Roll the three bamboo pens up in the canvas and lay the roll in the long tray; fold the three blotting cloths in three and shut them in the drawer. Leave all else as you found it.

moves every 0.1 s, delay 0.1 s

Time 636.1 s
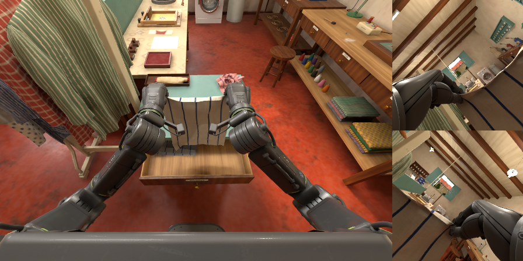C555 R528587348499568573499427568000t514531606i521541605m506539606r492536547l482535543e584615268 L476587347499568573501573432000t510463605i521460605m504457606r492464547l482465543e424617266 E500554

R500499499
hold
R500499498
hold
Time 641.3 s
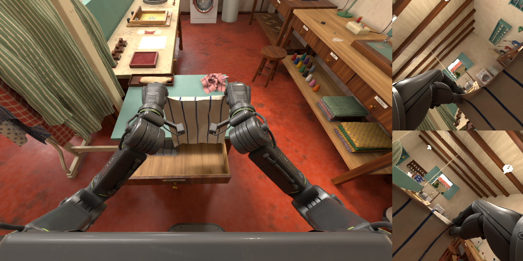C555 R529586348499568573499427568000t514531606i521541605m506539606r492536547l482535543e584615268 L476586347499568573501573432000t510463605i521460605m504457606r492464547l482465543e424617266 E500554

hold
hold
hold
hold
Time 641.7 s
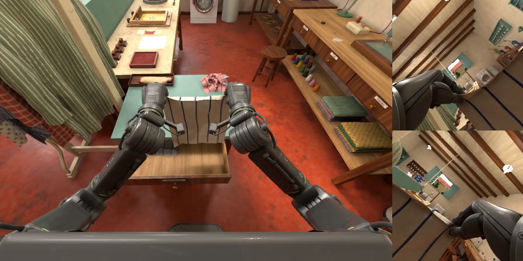C555 R529586348499568573499427568000t514531606i521541605m506539606r492536547l482535543e584615268 L476586347499568573501573432000t510463605i521460605m504457606r492464547l482465543e424617266 E500554

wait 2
R500507501498500500500e494505495 L500507501498500500500e506504495
R500516504496500500500e489509490 L500515504496500500500e511508490
R500527508493500500500e489509489 L500526508493500500500e511508489
R499534509492500500500e494506492 L500532510492500500500
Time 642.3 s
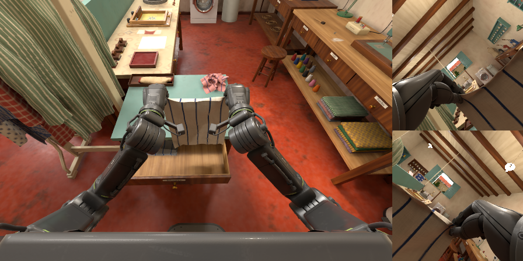C555 R529588348499570572499428570000t514531606i521541605m506539606r492536547l482535543e582616266 L476588348499570572501572430000t510463605i521460605m504457606r492464547l482465543e426619264 E500554

R499537510490500500500e498503495 L500535510490500500500
R499536509490500500500 L500534509490500500500
R500533508489500500500 L500531508489500500500
R500531506489500500500 L500530506489500500500
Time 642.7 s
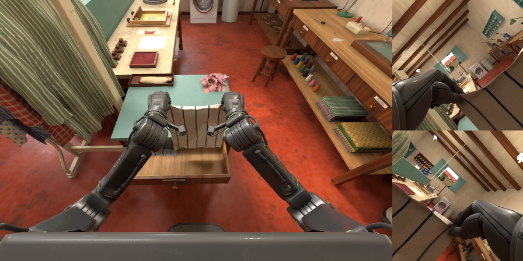C555 R528602352499578562499438578000t514531606i521541605m506539606r492536547l482535543e581618264 L476602352499578563501563422000t510463605i521460605m504457606r492464547l482465543e428620262 E500554

R500527504490500500500 L500527505489500500500
R500525503490500500500 L499525503490500500500
R500522501492500500500 L499522501492500500500
R500521500494500499500 L499520500494499500500
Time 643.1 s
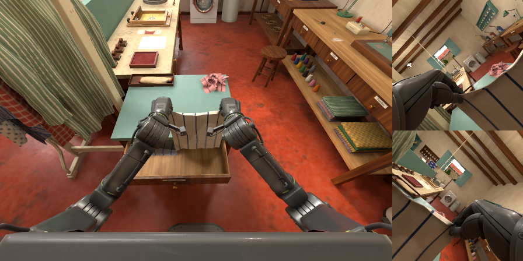C555 R528611354499584554499446584000t514531606i521541605m506539606r492536547l482535543e580619264 L476611353499585553501553415000t510463605i521460605m504457606r492464547l482465543e428620262 E500554

R500518498496500500500 L500518498496500500500
R500516497497500500500 L500516497497500500500
R500513496 L500513496498500500500
R500511494498500500500 L500511494
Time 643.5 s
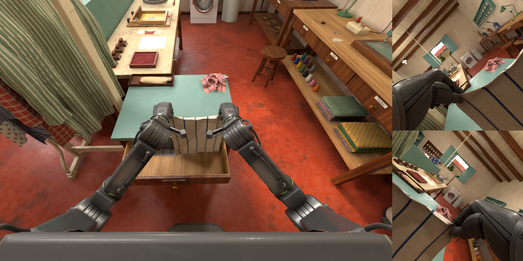C555 R528619353499588548499452588000t514531606i521541605m506539606r492536547l482535543e579619262 L476618353499588548501548412000t510463605i521460605m504457606r492464547l482465543e429621261 E500554

R500509491 L500509491499500500500
R500508487 L500508487
R500507483e507502488 L500507484e494502489
R500507482 L500507482
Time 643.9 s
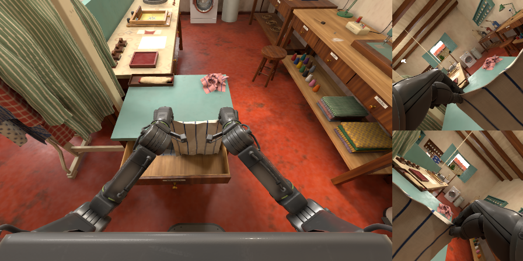C555 R528622351499588547499453588000t514531606i521541605m506539606r492536547l482535543e580620260 L476621350499588547501547412000t510463605i521460605m504457606r492464547l482465543e428622257 E500554

R500507482 L501508482
R500508484 L501508484
R500509485 L500509485
R500510486 L500510486
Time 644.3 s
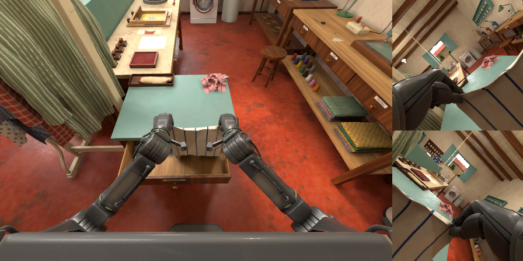C555 R528625346499588547499453588000t514531606i521541605m506539606r492536547l482535543e582621255 L476624345499588547501547412000t510463605i521460605m504457606r492464547l482465543e427622253 E500554

R500511487 L500511486
R500511487 L500511487
R500512486 L500511487
R500512486501500500500 L500512486501500500500
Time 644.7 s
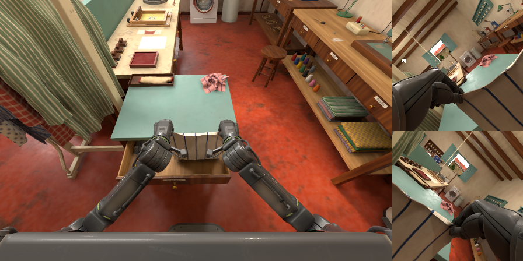C555 R528629341499588547499453588000t514531606i521541605m506539606r492536547l482535543e583621250 L476628340499588547501547412000t510463605i521460605m504457606r492464547l482465543e426623248 E500554

R500512486 L500512486
R500512486502500500500 L500512485502500500500
R500512486 L500512486
R500513485502500500500 L501513486502500500500
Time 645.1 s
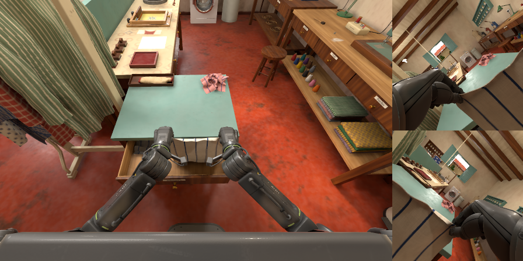C555 R528634336499588548499452588000t514531606i521541605m506539606r492536547l482535543e583622245 L476632335499588548501548412000t510463605i521460605m504457606r492464547l482465543e425623242 E500554

R500513485 L500514486
R500513485502500500500 L500513485502500500500e496499485
R500513485 L500513485e496498485
R500514485502500500500 L500514485502500500500e497498484
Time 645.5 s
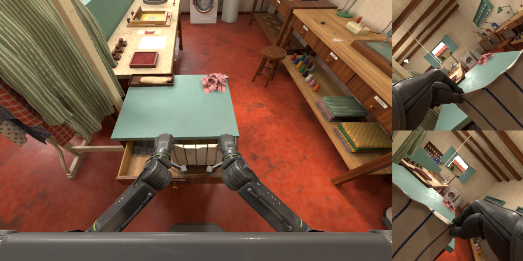C555 R528638332499587550499450587000t514531606i521541605m506539606r492536547l482535543e584622239 L476637331499587550501550413000t510463605i521460605m504457606r492464547l482465543e424623236 E500554

R500514485 L500514485e499498483
R501515485502500500500 L500515485502500500500e499498483
R501515485 L500515485
R500514485502500500500 L501515485502500500500
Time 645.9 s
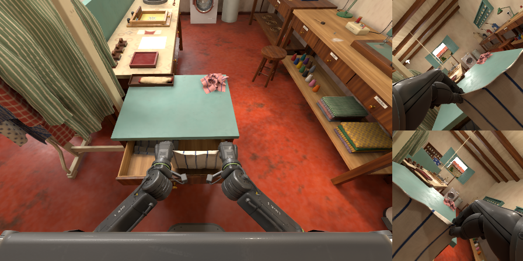C555 R529643327499586551499449586000t514531606i521541605m506539606r492536547l482535543e584622233 L476642326499586552501552414000t510463605i521460605m504457606r492464547l482465543e423623231 E500554

R500512487 L501513486
R500510489e502498491 L500510489
R500506493
L500503497
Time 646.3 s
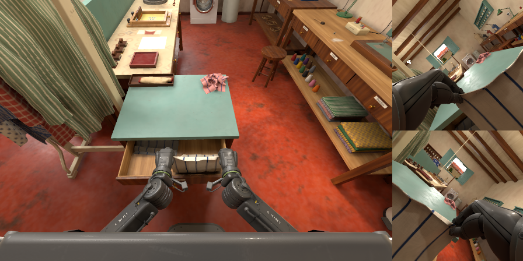C555 R529648323499585553499447585000t514531606i521541605m506539606r492536547l482535543e585621228 L476647322499585553501553415000t510463605i521460605m504457606r492464547l482465543e424622226 E500554

hold
L500500499
hold
hold
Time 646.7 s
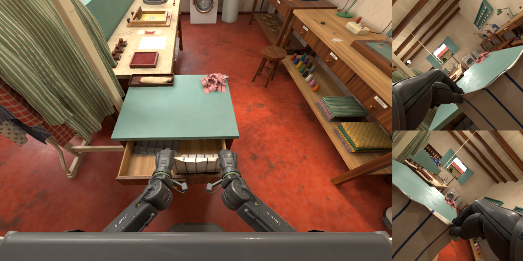C555 R529648322499585553499447585000t514531606i521541605m506539606r492536547l482535543e585621228 L476647322499585553501553415000t510463605i521460605m504457606r492464547l482465543e424622225 E500554

hold
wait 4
R500502499501499499500 L500501499
R500505499 L499504498
R500509499 L499508498
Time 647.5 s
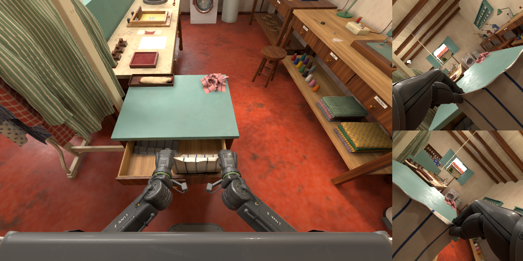C555 R529648322499585553499447585000t514531606i521541605m506539606r492536547l482535543e585621228 L476647322499585553501553415000t510463605i521460605m504457606r492464547l482465543e423622225 E500554

R500511499499500500500 L499511499
R500513500 L500512500499500500500
R500513501498500500500 L500513501498500500500
R500513503498500500500 L500512503497500501500
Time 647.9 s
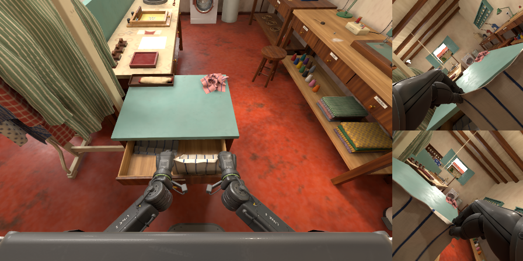C555 R529652322499585552498448585000t514531606i521541605m506539606r492536547l482535543e584621227 L476651322499585552501552415000t510463605i521460605m504457606r492464547l482465543e424622224 E500554

R500513504497500500500 L500512504
R500513505497500500500 L500512505498500500500
R500513506 L500513505498500500500
R500513507498500500500 L500513506497500500500
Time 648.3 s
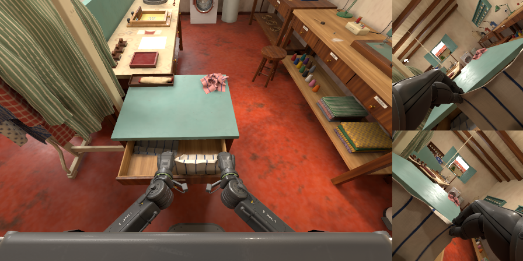C555 R529657324499587550498450587000t514531606i521541605m506539606r492536547l482535543e583622228 L476656323499587550501550413000t510463605i521460605m504457606r492464547l482465543e425623225 E500554

R500513508498500500500 L500513507497500500500
R500512509497500500500 L500512509
R500513510497500500500 L500513510498500500500e501502512
R499512512 L500513511498500500500
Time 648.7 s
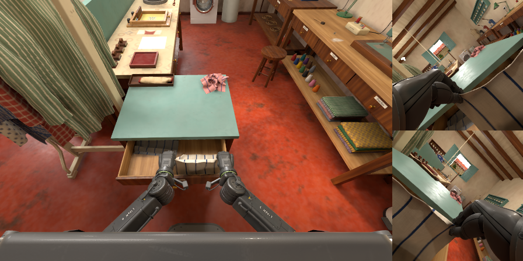C555 R529661326499588548498452588000t514531606i521541605m506539606r492536547l482535543e582623231 L476660325499588547501547412000t510463605i521460605m504457606r492464547l482465543e426624228 E500554

R499513512498500500500 L500513512497500500500
R499512514498500500500e497502516 L499512513
R500513514497500500500 L499512515497500500500
R500513516 L499513516
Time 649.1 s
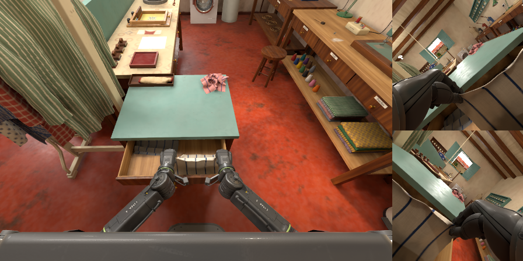C555 R528666331500589545498455589000t514531606i521541605m506539606r492536547l482535543e580624235 L476665330499589545501545411000t510463605i521460605m504457606r492464547l482465543e427624233 E500554

R500513517497500500500 L500513517497500500500
R500512518 L500513518
R500512519498500500500 L500513519498500500500
R500512520498500500500 L500513521498500500500
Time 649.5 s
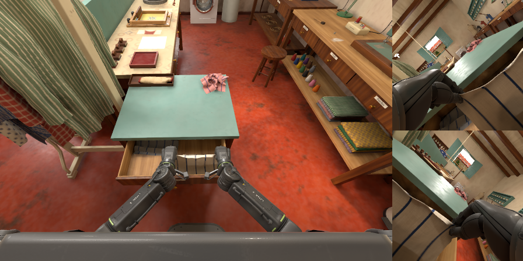C555 R528671338500591542498458591000t514531606i521541605m506539606r492536547l482535543e578624241 L476670336499591542501542409000t510463605i521460605m504457606r492464547l482465543e430625238 E500554

R500512522497500500500 L500513522497500500500
R499512524 L499513524
R500512524498500500500 L499512524498500499500
R500510521498500500500 L500510522498500499500
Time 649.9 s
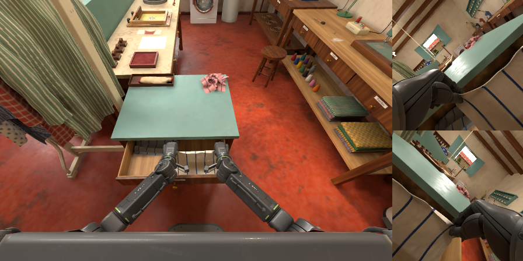C555 R528676345500592540498460592000t514531606i521541605m506539606r492536547l482535543e574625248 L476675344499592539501539408000t510463605i521460605m504457606r492464547l482465543e433625245 E500554

R500507516 L500508517
R500504510 L500505510
hold
hold
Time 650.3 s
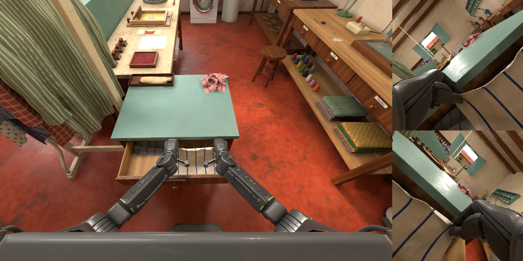C555 R528679350500593538498462592000t514531606i521541605m506539606r492536547l482535543e571624253 L476678350499593538502538407000t510463605i521460605m504457606r492464547l482465543e436625251 E500554

hold
hold
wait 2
R500500498
R500501497499500500500 L500501497499500500500
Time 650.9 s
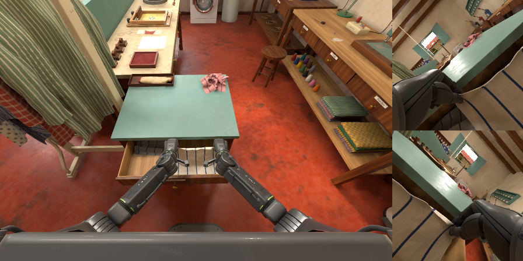C555 R528679351500592538498462592000t514531606i521541605m506539606r492536547l482535543e571624254 L475678350499593538502538407000t510463605i521460605m504457606r492464547l482465543e436625251 E500554

R500503495498500500500 L500503496498500500500
R500504495497500500500 L500504495497500500500
R500504494497500500500 L500505495
R500504495497500500500 L501504494497500500500
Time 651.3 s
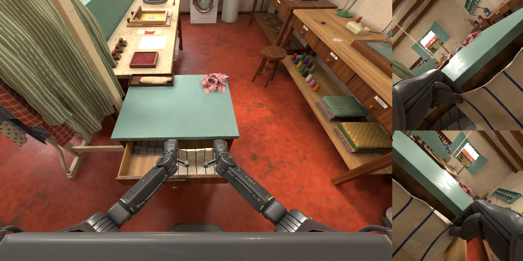C555 R528680350500593536498464593000t514531606i521541605m506539606r492536547l482535543e571624254 L475679349499593536502536407000t510463605i521460605m504457606r492464547l482465543e436625251 E500554

R500504494 L501505494
R500504494498500500500 L501504494497500500500e497499502
R500504494497500500500 L500505494
R500504495497500500500 L500504495497500500500
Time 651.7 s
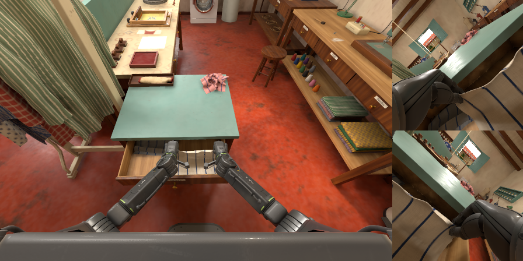C555 R528682348500594533498467594000t514531606i521541605m506539606r492536547l482535543e571624253 L476681347499594533502533406000t510463605i521460605m504457606r492464547l482465543e435625251 E500554

R500504495497500500500 L500504495
R500505494 L500504495497500500500
R500505494497500500500 L500504494497500500500
R500504494 L500504494
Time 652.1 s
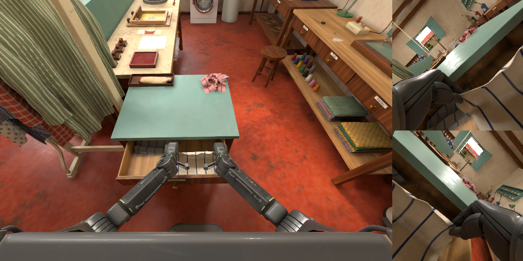C555 R528683346500595530498470595000t514531606i521541605m506539606r492536547l482535543e572624253 L476682346499595530502530405000t510463605i521460605m504457606r492464547l482465543e435625251 E500554

R500504494497500500500e503498503 L500504495497500500500
R500504494497500500500 L500505495
R500504495497500500500 L500505495497500500500
R500504495 L500505494
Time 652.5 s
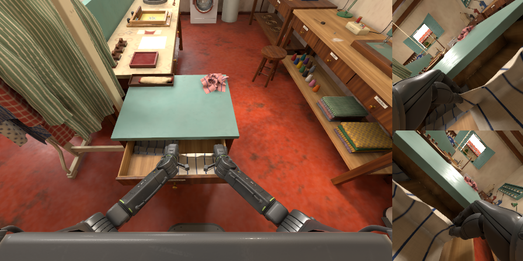C555 R528685344500596527499473596000t514531606i521541605m506539606r492536547l482535543e572624253 L476685344499596527502527404000t510463605i521460605m504457606r492464547l482465543e435625251 E500554

R500504495498500500500 L500504494497500500500
R500504494497500500500 L500504494
R500504494497500500500 L500504495497500500500
R500504494497500500500 L500505495497500500500
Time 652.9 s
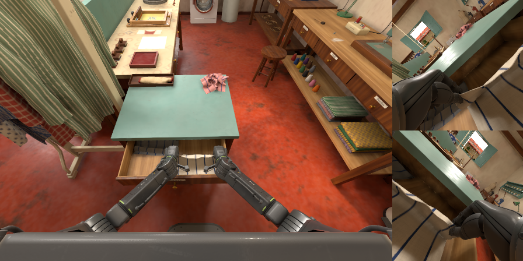C555 R528687343500597524498476597000t514531606i521541605m506539606r492536547l482535543e572624253 L476686342499597524502524403000t510463605i521459605m504457606r492464547l482465543e435625251 E500554

R500505494497500500500 L500505495497500500500
R500505495497500500500 L500505494497500500500
R500504495496500500500 L500504494497500500500
R500504495496500500500 L500504494496500500500
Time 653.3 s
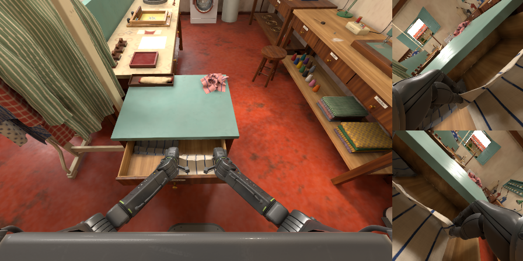C555 R528689341500598520498480598000t514531606i521541605m506539606r492536547l482535543e573624253 L476688340499598520502520402000t510463605i521459605m504457606r492464547l482465543e434625251 E500554

R500504495496500500500 L500504495496500500500
R500504495496500500500 L500504495496500500500
R500504495496500500500 L500504495496500500500
R500504494496500500500 L500504495495501500500
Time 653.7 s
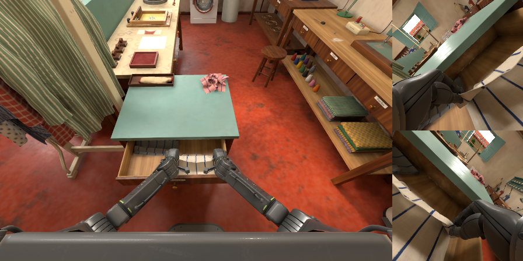C555 R528690339500599516498484599000t514531606i521541605m506539606r492536547l482535543e573624254 L476690339499599516502516401000t510463605i521459605m504457606r492464547l482465543e434625251 E500554

R500505494496500500500 L500504495495500500500
R500505494495500500500 L500505495495500500500
R500505495495500500500 L500505495496500500500
R500504495495500500500 L500505495496500500500
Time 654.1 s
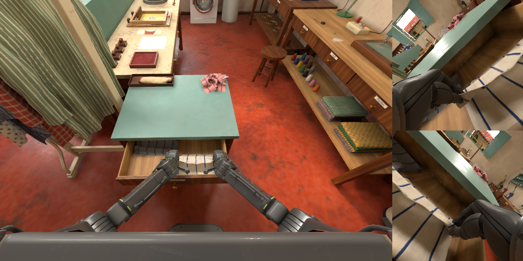C555 R528692337500599510498490599000t514531606i521541605m506539606r492536547l482535543e573624254 L476692337499600510502510401000t510462605i521459605m504457606r492464547l482465543e434625252 E500554

R500504495496500500500 L500504495496500500500
R500504495496500500500 L500504494495500500500
R500504495496500500500 L500504494495500500500
R500504495496500500500 L500505495495500500500
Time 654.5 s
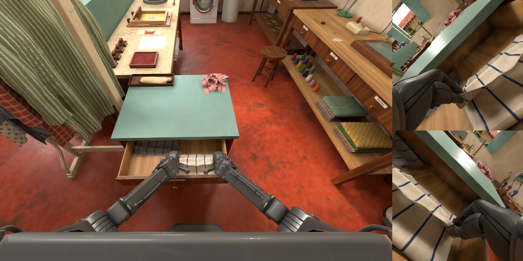C555 R528694336500600505498495600000t514531606i521541605m506539606r492536547l482535543e573623255 L476693335500600505501505400000t510462605i521459605m504457606r492464547l482465543e434624253 E500554

R500504495496500500500 L500505495496500500500
R500504495495500500500 L500504495496500500500
R500504495495500500500 L500504495496500500500
R500504495496500500500 L500504496496500500500
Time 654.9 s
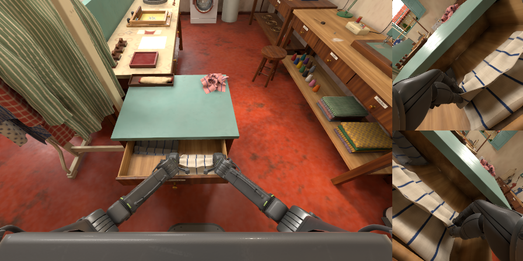C555 R528696334500600499499501600000t514531606i521541605m506539606r492536547l482535543e573623256 L476695333499600500501500400000t510462605i521459605m504457606r492464547l482465543e434624253 E500554

hold
R500501498
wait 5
R500496503502500500500 L500497503502500500500
R500493508504500500500 L500493507504500500500
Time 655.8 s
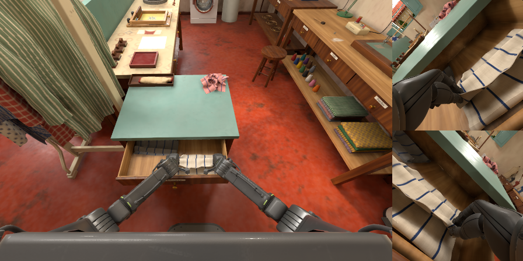C555 R528697333500600497498503600000t514531606i521541605m506539606r492536547l482535543e573623256 L476696333500600497501497400000t510462605i521459605m504457606r492464547l482465543e434624254 E500554

R500489513507500500500 L500489513507500500500
R500486517508500500500 L500486516509500500500e498499504
R500484517510500500500 L500484517510500500500
R500483517510500500500 L500483516511500500500
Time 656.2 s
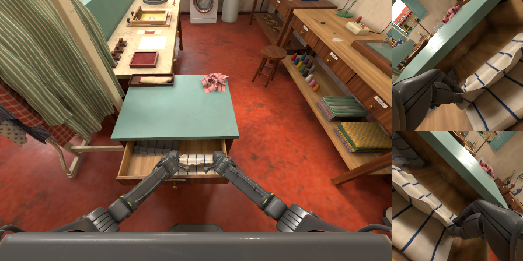C555 R528694337500600503498497600000t514531606i521541605m506539606r492536547l482535543e573623257 L476693337500600503501503400000t510462605i521459605m504457606r492464547l482465543e434624255 E500554

R500483514511500500500 L499482514511500500500
R500482512511500500500 L499482511511500500500
R500482509511500500500e503500497 L499482509511500500500
R500482507511500500500 L500482506511500500500
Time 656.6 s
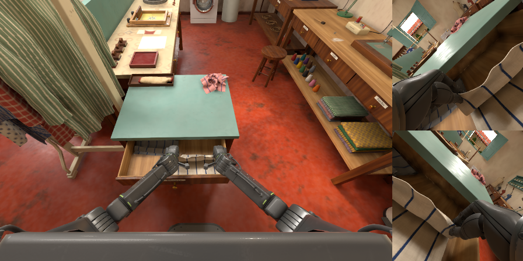C555 R528688343500599515498485599000t514531606i521541605m506539606r492536547l482535543e572623256 L476687342500599516501516401000t510463605i521459605m504457606r492464547l482465543e434624254 E500554

R500482505511500500500 L500481504511500500500
R500482502510500500500 L500481502510500500500
R500481500509500500500 L500481500509500500500
R500481497507500500500 L500480498507500500500
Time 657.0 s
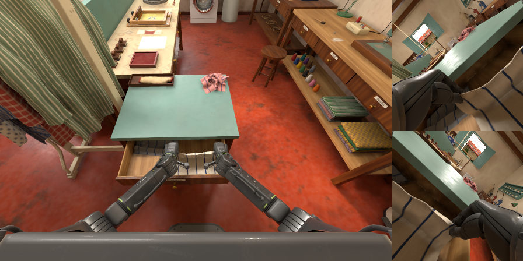C555 R528682346500596528498472596000t514531606i521541605m506539606r492536547l482535543e574623254 L476681345500596528501528404000t510463605i521459605m504457606r492464547l482465543e433625251 E500554

R500480496506500500500 L500480495506500500500
R500479494505500500500 L500479493505500500500
R500479492505500500500 L500479492506500500500
R500479491506500500500 L500479491506500500500
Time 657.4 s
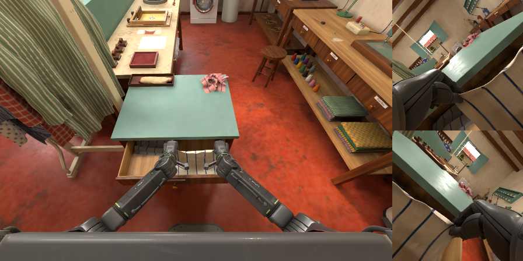C555 R528676345499594534498466594000t514531606i521541605m506539606r492536547l482535543e575624251 L476675344500594534501534406000t510463605i521460605m504457606r492464547l482465543e432625248 E500554

R500479489506500500500 L500479490506500500500e492499489
R500479489506500500500 L500479489505500500500
R500480489505500500500 L500479489505500500500
R500481490505500500500e507499491 L500480489505500500500
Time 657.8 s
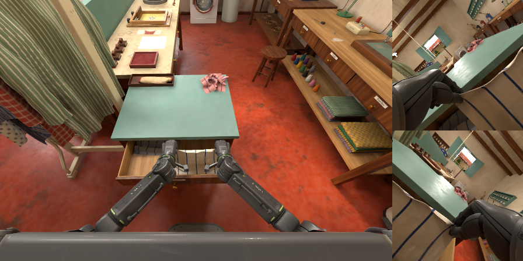C555 R528668343499592540498460591000t514531606i521541605m506539606r492536547l482535543e578624246 L476668342500591541501541409000t510463605i521460605m504457606r492464547l482465543e429625244 E500554

R500482490504500500500e508498492 L500481490504500500500
R500482490503500500500 L500482490503500500500
R500482490503500500500 L500483490503500500500
R500483489 L500483489
